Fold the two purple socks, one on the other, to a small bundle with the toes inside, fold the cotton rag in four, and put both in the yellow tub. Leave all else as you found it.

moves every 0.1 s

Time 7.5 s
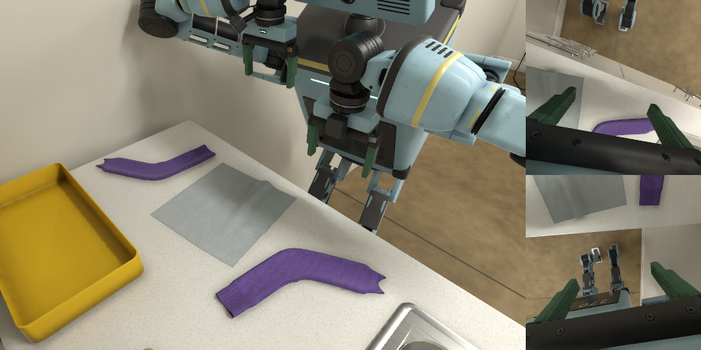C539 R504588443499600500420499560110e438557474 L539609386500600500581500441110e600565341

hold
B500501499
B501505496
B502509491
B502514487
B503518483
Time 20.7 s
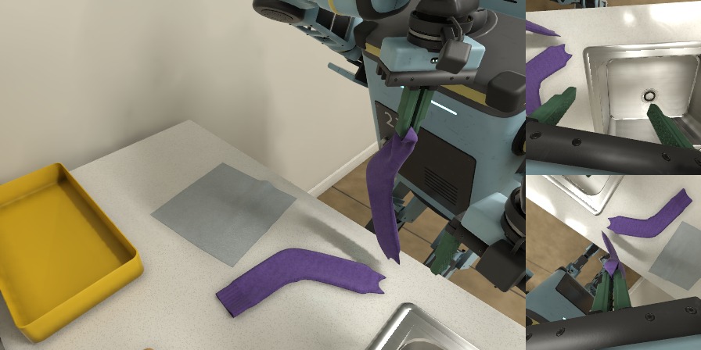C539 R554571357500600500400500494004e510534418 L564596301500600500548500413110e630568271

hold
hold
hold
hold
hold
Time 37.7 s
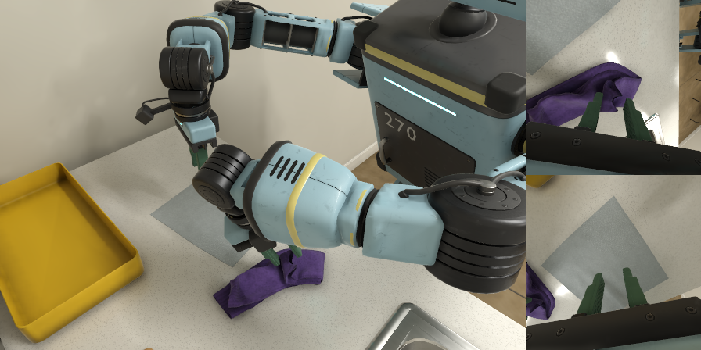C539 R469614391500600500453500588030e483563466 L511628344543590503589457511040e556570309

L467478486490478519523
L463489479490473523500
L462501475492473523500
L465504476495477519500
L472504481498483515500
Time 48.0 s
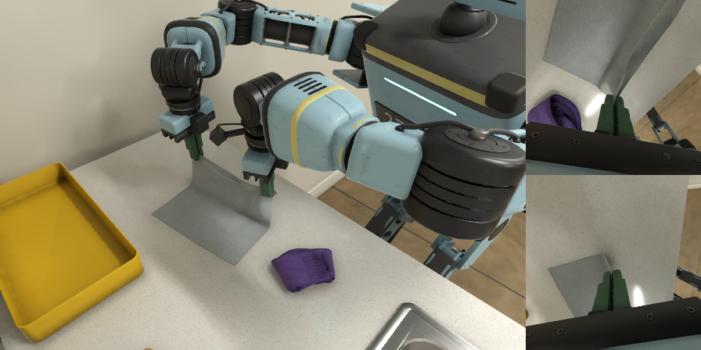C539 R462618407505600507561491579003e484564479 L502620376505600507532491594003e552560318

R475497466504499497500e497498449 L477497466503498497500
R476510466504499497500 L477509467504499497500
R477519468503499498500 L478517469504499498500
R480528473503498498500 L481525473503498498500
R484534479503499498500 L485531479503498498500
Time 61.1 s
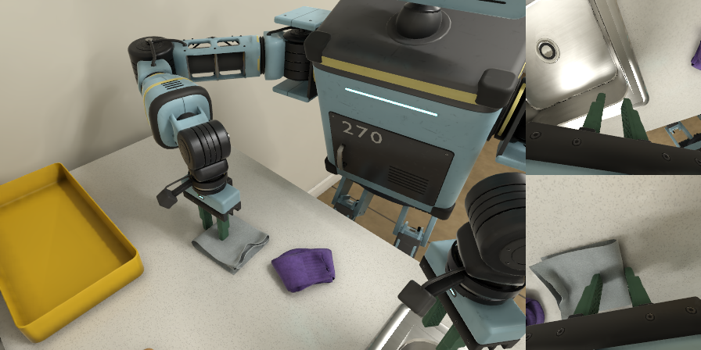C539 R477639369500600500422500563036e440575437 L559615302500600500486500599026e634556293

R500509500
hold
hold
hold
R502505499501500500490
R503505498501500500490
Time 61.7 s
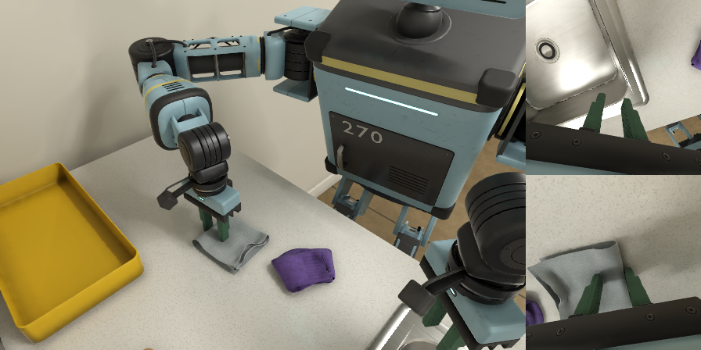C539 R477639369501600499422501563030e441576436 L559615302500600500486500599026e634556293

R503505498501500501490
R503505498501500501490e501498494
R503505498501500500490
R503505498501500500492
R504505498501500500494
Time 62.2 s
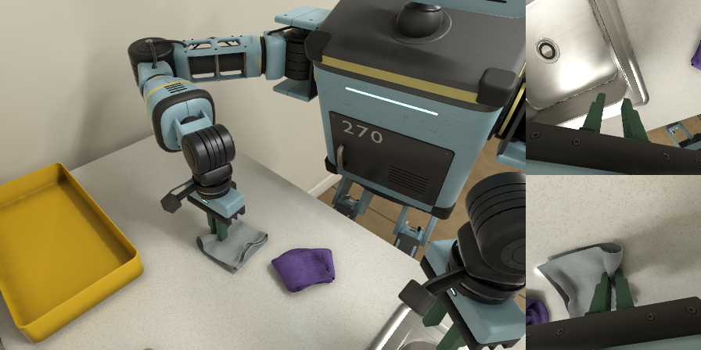C539 R479639367500600500422500563008e441575434 L559615302500600500486500599026e634556293

R504505498
R503506498
R502506499500500500500
hold
hold
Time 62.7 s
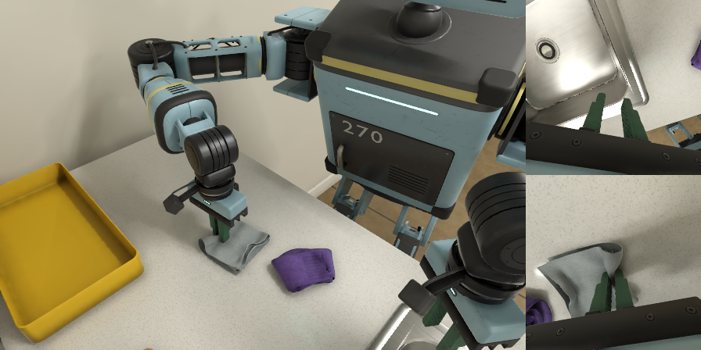C539 R480639366500600499422500563008e441575433 L559615302500600500486500599026e634556293

hold
R500488501501503500500
R500471501501507500500
R499458501500520500500
R498455503500534500500e500476506
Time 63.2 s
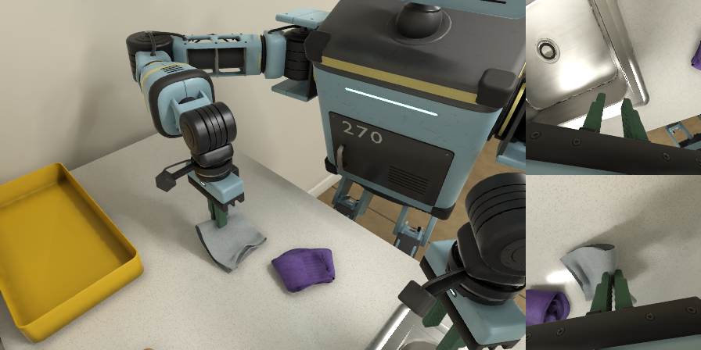C539 R479626367500600500438500578006e441571433 L559615302500600500486500599026e634556293

R495455504500540500500
R493456505500541500500
R489457506500541499500
R484459505501541499500e501480512
R474468502501540500490e501485511
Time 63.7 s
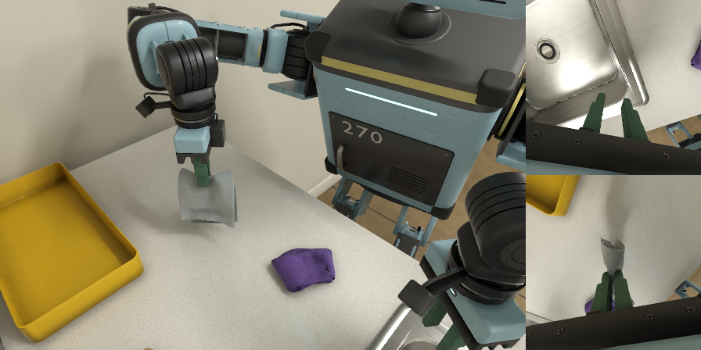C539 R473602369500600500511500599005e442559439 L559615302500600500486500599026e634556293

R464479499500540500500e501492511
R458491497500541500500e500497509
R455498495500541500500e500498506
R455501494500541500500
R455500494500541501500
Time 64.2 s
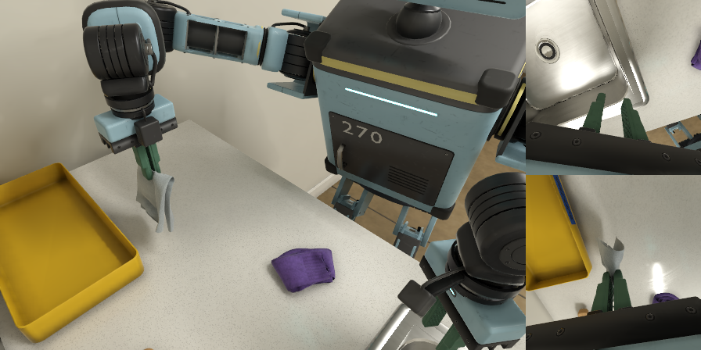C539 R450599367501600500578499563004e442557443 L559615302500600500486500599026e634556293

R455501495500540501500
R455502494500540500500
R455502494500541500500
R455502494500541501500
R456501494500540501500e502497485
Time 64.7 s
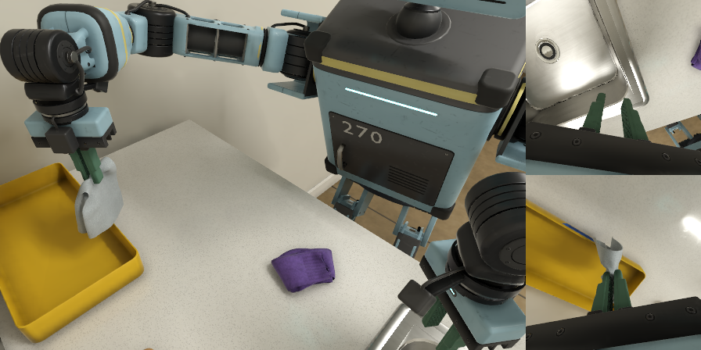C539 R425599364501600500600499490004e442558439 L559615302500600500486500599026e634556293

R455501494500540501500e503495481
R455501494500540501500
R456502494500539500500
R462501494500529501500
R470501495500517501500
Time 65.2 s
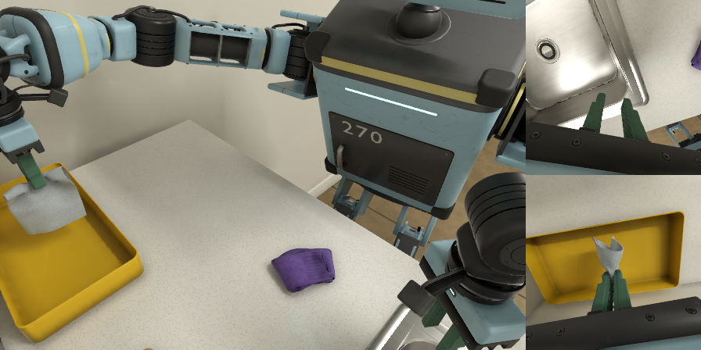C539 R402600362501600500573499432004e445557426 L558615302500600500486500599026e634556293

R483501497500508501500
hold
hold
hold
hold
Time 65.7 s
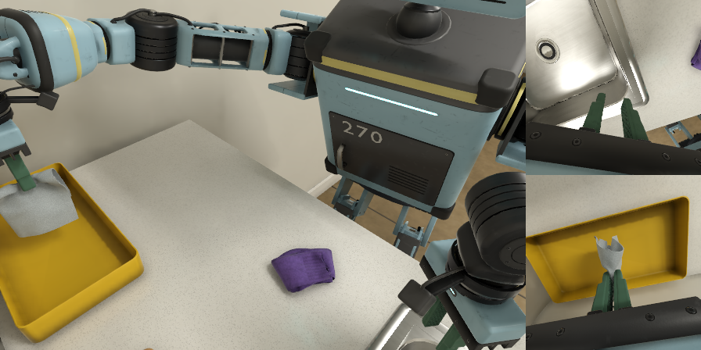C539 R399600361500600500570500429004e446557421 L559615302500600500486500599026e634556293

R500500499
hold
hold
hold
hold
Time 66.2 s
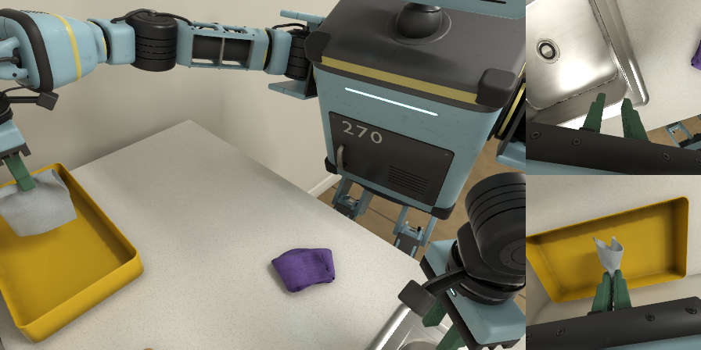C539 R399600361500600500570500429004e447557421 L559615302500600500486500599026e634556293

hold
hold
hold
hold
hold
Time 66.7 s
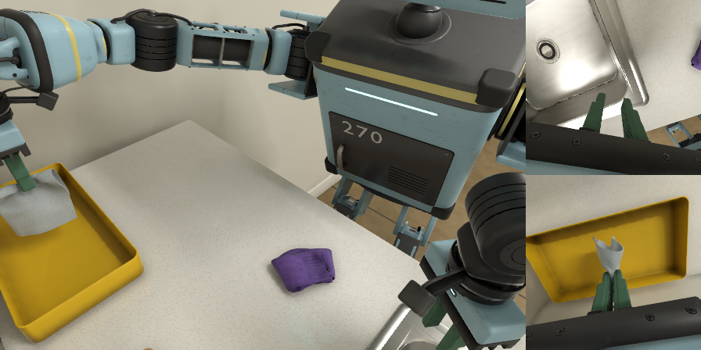C539 R399600361500600500570500429004e447557421 L559615302500600500486500599026e634556293

hold
hold
hold
hold
hold
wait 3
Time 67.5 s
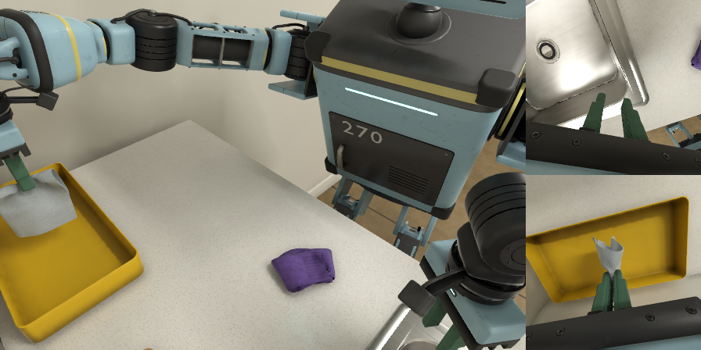C539 R399600361500600500570500429004e447557421 L559615302500600500486500599026e634556293

R500516500
R500533499
R504542496
R509540490500499500500
R516536484
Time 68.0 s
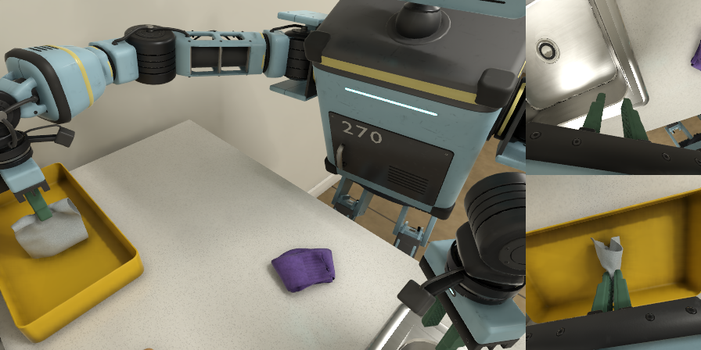C539 R402618358500600500571500430004e445565423 L558615302500600500486500599026e634556293

R521532479
R523530477
R523529478
R520525481
R516520484
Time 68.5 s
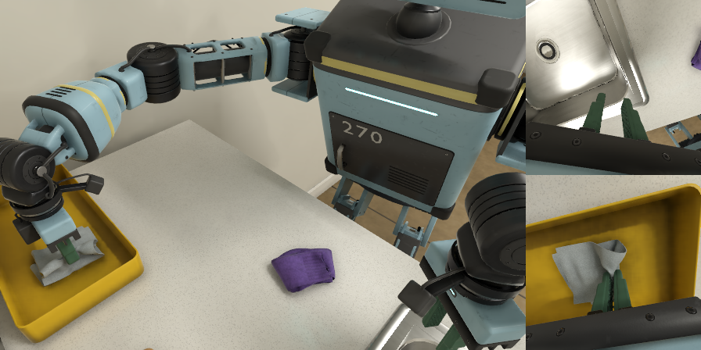C539 R413633347500600500571500430004e446572417 L559615302500600500486500599026e634556293

R509511491
R503503497
R500500500
hold
hold
R500500500500500500540
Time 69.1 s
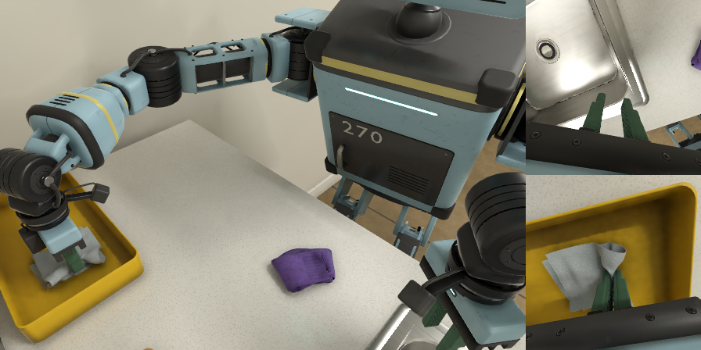C539 R415635345500600500571500430006e447573415 L559615302500600500486500599026e634556293

hold
hold
hold
hold
hold
R500497500
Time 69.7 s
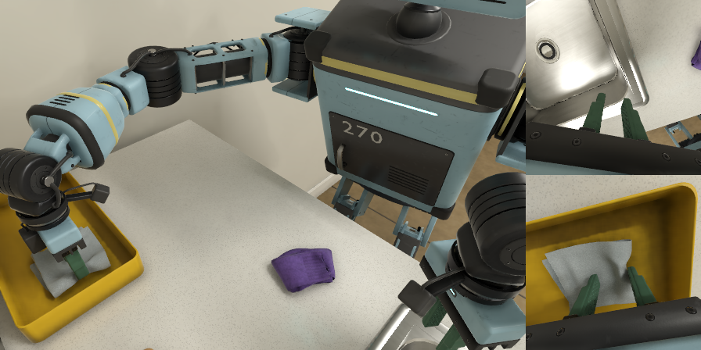C539 R415635345500600500571500430044e447573415 L559615302500600500486500599026e634556293

R501483499500501500500
R502468499500502500512
R505457499500504500500
R512457499500507500521e501475503
R528469499500509500500
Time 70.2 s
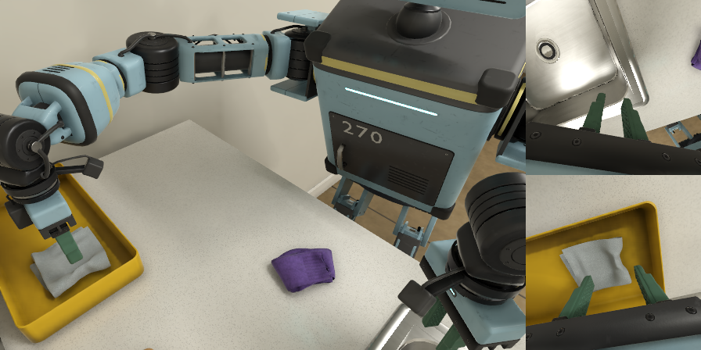C539 R418618345500600500566500425067e447564416 L559615302500600500486500599026e634556293

R543486499500509500511
R550497499500509499500
R551502498500509499511
R552504498501509499500
R552504498500509499512
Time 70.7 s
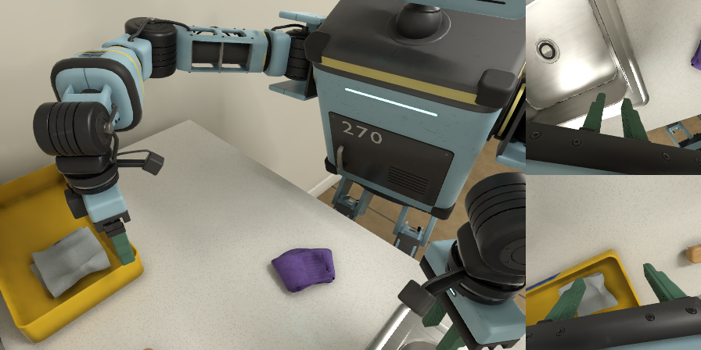C539 R444615344500600500552500415090e446561421 L559615302500600500486500599026e634556293

R552503498500508500500
R552503499500508500508
R552503499500509499500
R552503498500509499500e508493485
R552503498500509499500
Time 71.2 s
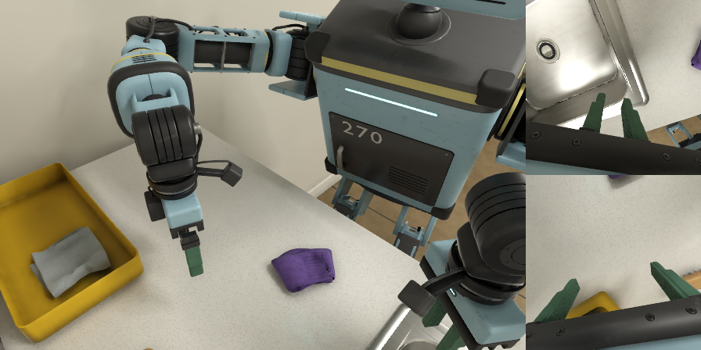C539 R472617343500600500537500407110e448558416 L559615302500600500486500599026e634556293

R552503499500509499500
R552503499500509499500
R552503499500508500500
R552503498500508500500
R550503498500508499500
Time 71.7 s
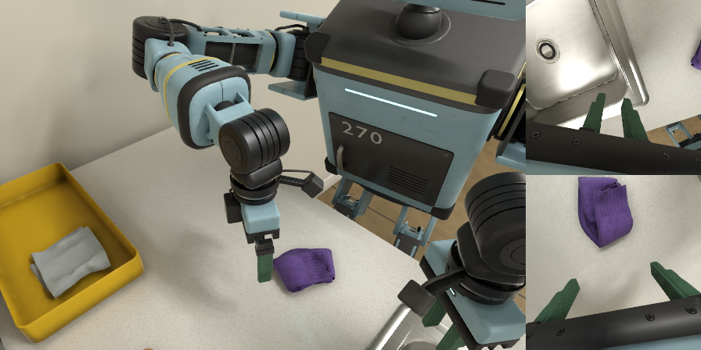C539 R501619342499600499522500402110e456556404 L559615302500600500486500599026e634556293

R543503499500507499500
R534502500
R519501500500502500500
hold
hold
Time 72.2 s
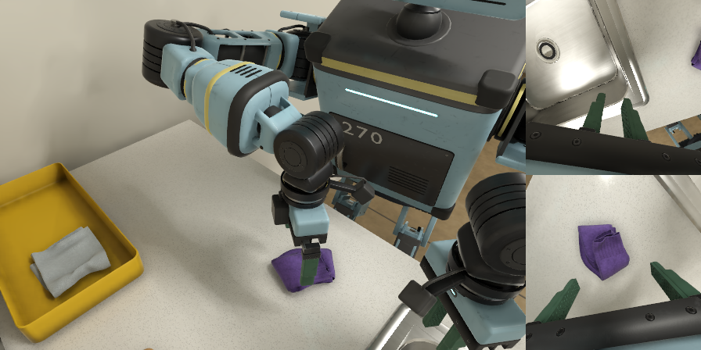C539 R516620342499600500514500401110e462555396 L559615302500600500486500599026e634556293

hold
hold
R507507507e500500500
R513514513e500502499
R511522513e501506497
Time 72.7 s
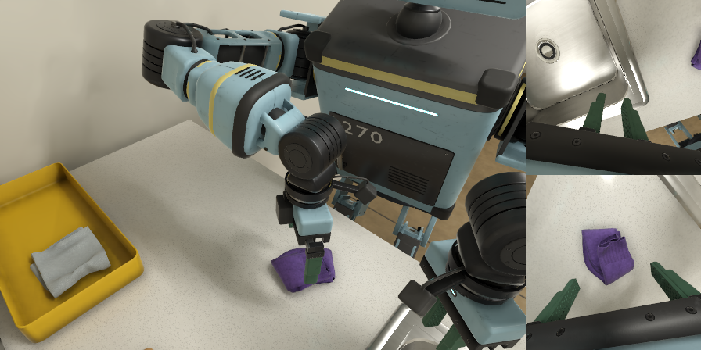C539 R518623344500600499514499401110e462555396 L559615302500600500486500599026e634556293

R507528508
R503530503
R501530501
R500524500
R500518500
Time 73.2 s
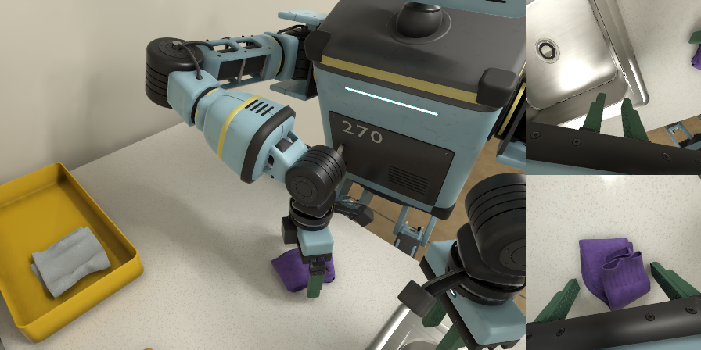C539 R520638347500600500514500401110e462563393 L559615302500600500486500599026e634556293

R500509500
hold
hold
R500501500500499500478
hold
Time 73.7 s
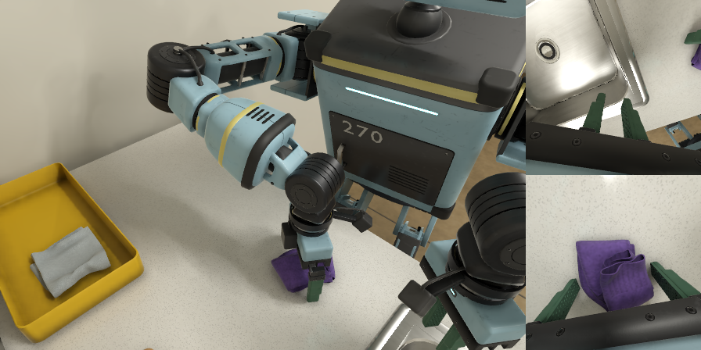C539 R520640347500600500515500401103e462564393 L559615302500600500486500599026e634556293

hold
hold
R500501500
hold
R500501500500500500490
R500501500500500500490
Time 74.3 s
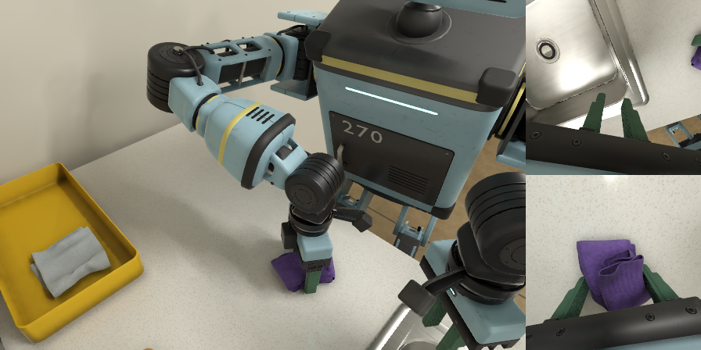C539 R520640347500600501515501401078e462564393 L559615302500600500486500599026e634556293

R500501500499500500490
R500501500499500500490
R500501500500501500497
hold
hold
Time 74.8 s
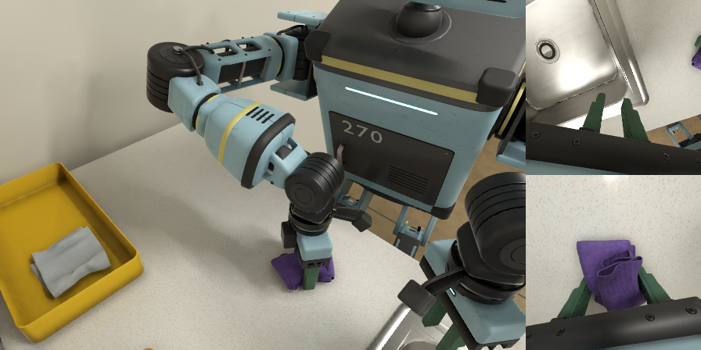C539 R520640347500600500514500401065e462564393 L559615302500600500486500599026e634556293

R500501498499500500490
R500501499499500499490
R500501499500500500490
R500501499500500500490
R500501499500500500497
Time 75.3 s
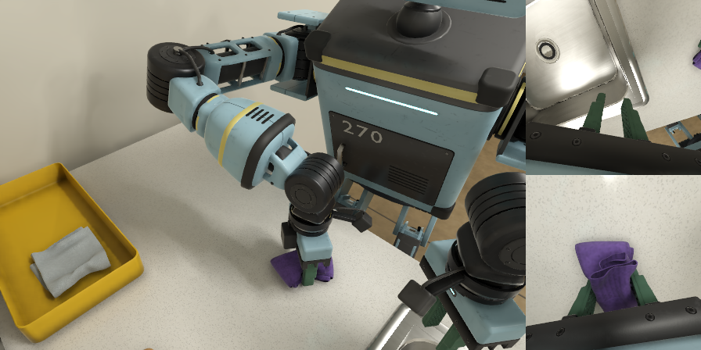C539 R520640347500600500515500401043e462564393 L559615302500600500486500599026e634556293

hold
R500501500499500500490
R500501500499500500490
R500501500500500500490
R500501500500500500490
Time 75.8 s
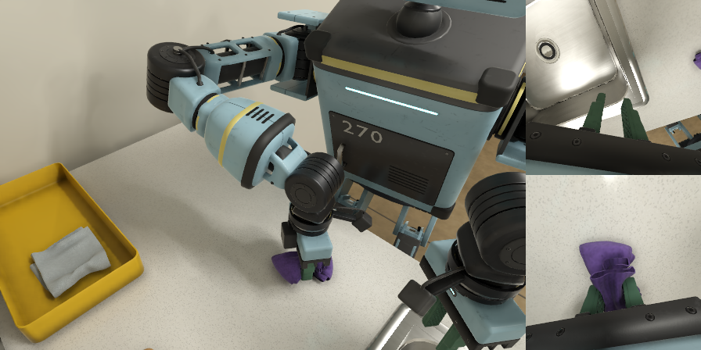C539 R520640347500600500515500401024e462564393 L559615302500600500486500599026e634556293

R500501499500500500497
hold
hold
R500501500499500500490
R500501500499500500490
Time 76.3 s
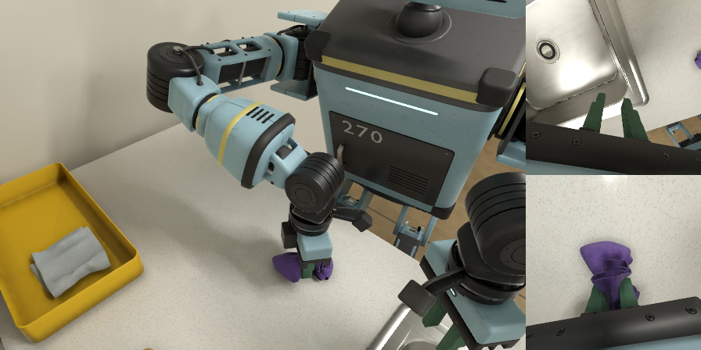C539 R520640347500600500515500401015e462564393 L559615302500600500486500599026e634556293

R500501500500500500492
R500501500500500500492
R500501500500500500492
hold
R500501499500500500494
R500501499500500500494
R500501499500500500494
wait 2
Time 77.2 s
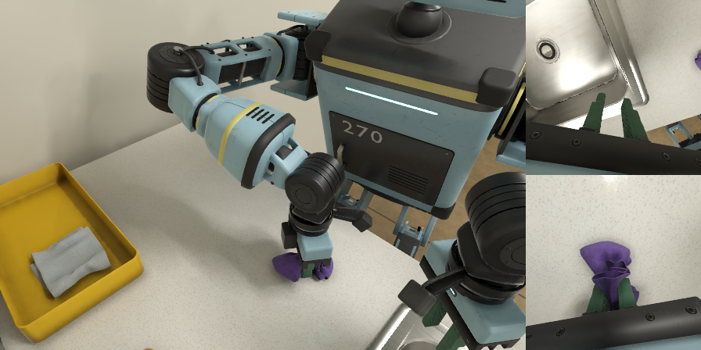C539 R520640347500600500515500401013e462564393 L559615302500600500486500599026e634556293

hold
hold
R500483500
R499464500
R496453501
R489453502e494474515
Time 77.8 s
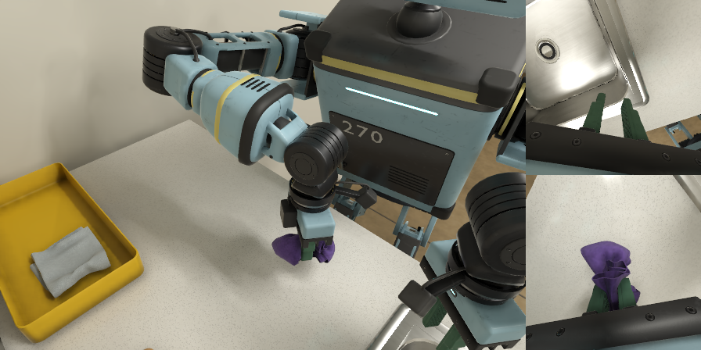C539 R519624347500600500515500401013e461558396 L559615302500600500486500599026e634556293

R474464505e486480524
R458478508
R449491510
R447498510
R447501511
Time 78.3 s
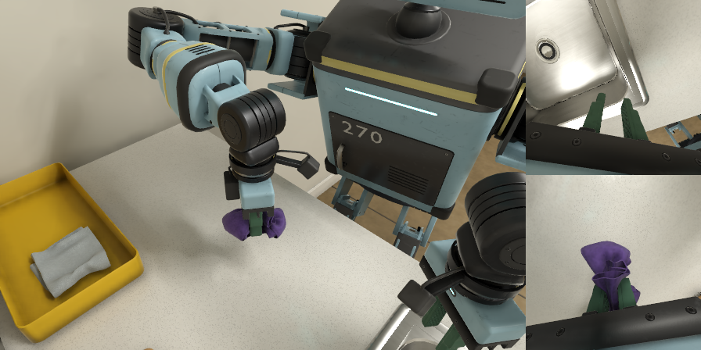C539 R495616352500600500515500401013e451554412 L558615302500600500486500599026e634556293

R447500510
R447501510
R447501511e488504532
R447501511
R447500511
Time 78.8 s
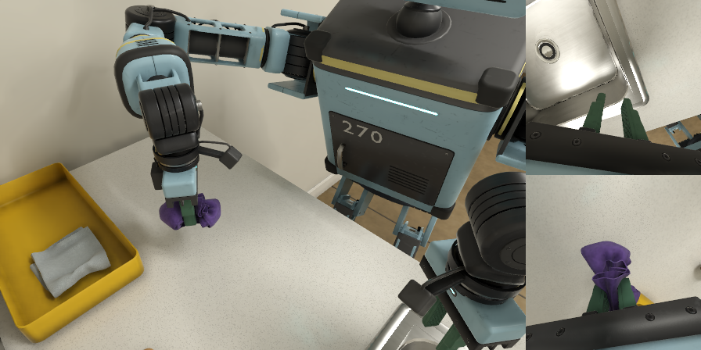C539 R466616358500600500515500401013e444558430 L559615302500600500486500599026e634556293

R448501511
R447500510
R447500510
R447500510e498501513
R447500511
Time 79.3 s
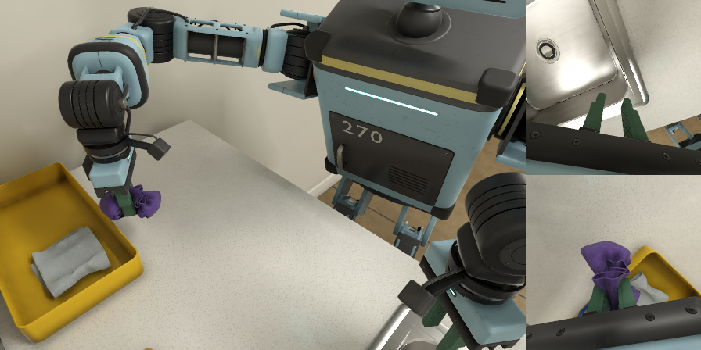C539 R437616364501600500515500401013e441561440 L559615302500600500486500599026e634556293

R447500511
R447501511
R447501510
R448501510
R449500510
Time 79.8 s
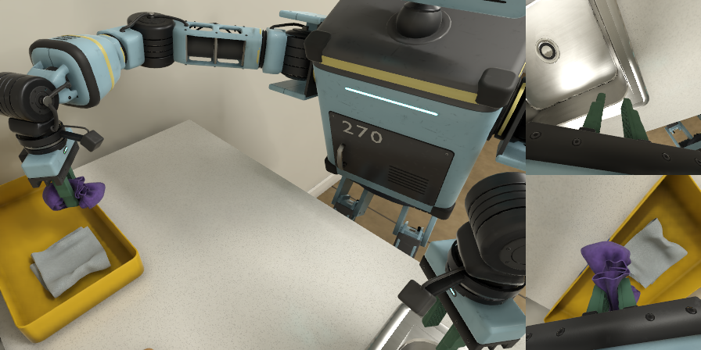C539 R407617370501600500515500401013e441563440 L559615302500600500486500599026e634556293

R451500510
R454501508
R459501507
R467500506
R480500503
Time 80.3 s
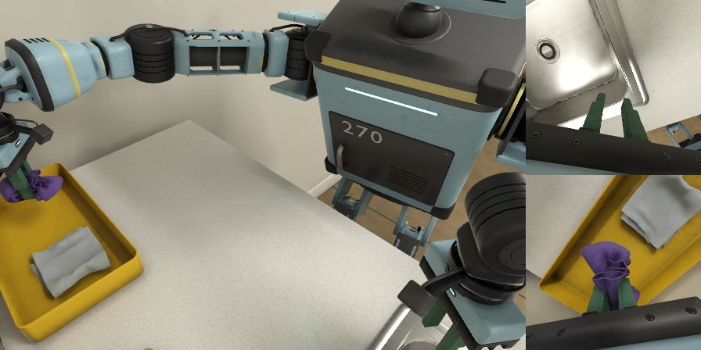C539 R385617375501600500515500401013e443566427 L558615302500600500486500599026e634556293

R492500500
hold
hold
hold
hold
R501513499
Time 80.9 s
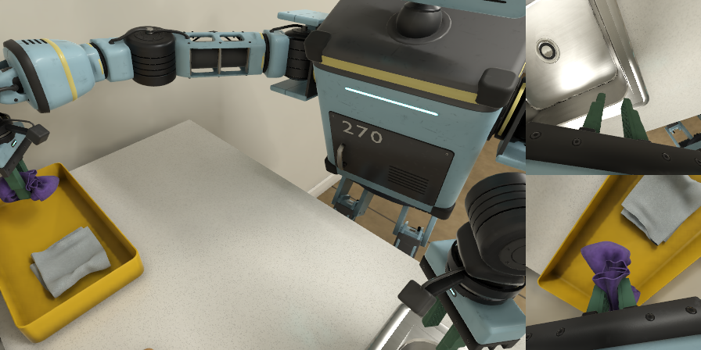C539 R385617375500600500515500401013e444566424 L559615302500600500486500599026e634556293

R501527499
R501535500
R501535500
R502531500
R501523500
